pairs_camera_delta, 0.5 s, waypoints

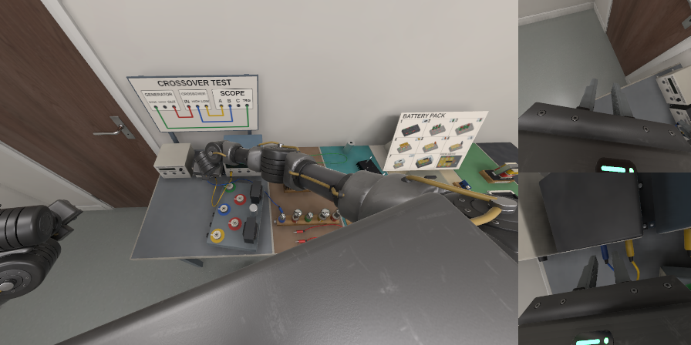R -259 11 848, -31 23 92, 95 13 28, 26. L -539 138 477, -52 20 83, 52 -69 49, 26. Base. Camera 1620, 0 -57 -82

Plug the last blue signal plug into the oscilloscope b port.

R: position x=+65 y=-6 z=-70 rotation rx=+6.4 ry=-17.3 rz=-26.4 | L: position x=+1 y=+0 z=+0 rotation rx=+0.0 ry=-0.1 rz=+0.0 | base forward=+0 left=+0 turn_left=+0.0
